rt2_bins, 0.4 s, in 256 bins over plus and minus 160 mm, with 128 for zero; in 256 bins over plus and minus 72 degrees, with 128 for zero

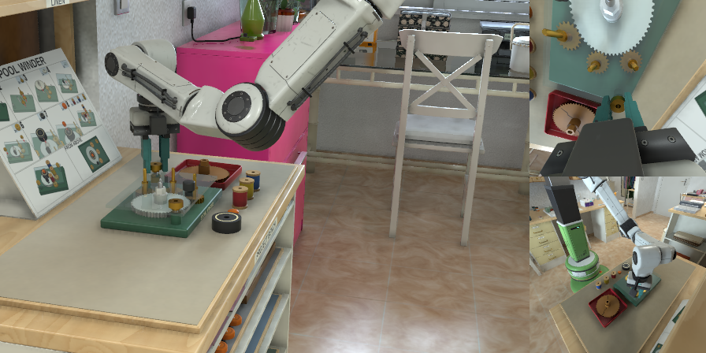R 802 -117 74, -1 -1 -100, 86 52 -1, 25. Base. Camera 281 1294 554, 19 -93 -32, -98 -21 3

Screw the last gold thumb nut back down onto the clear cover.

0 128 128 129 128 127 76 255 128 128 128
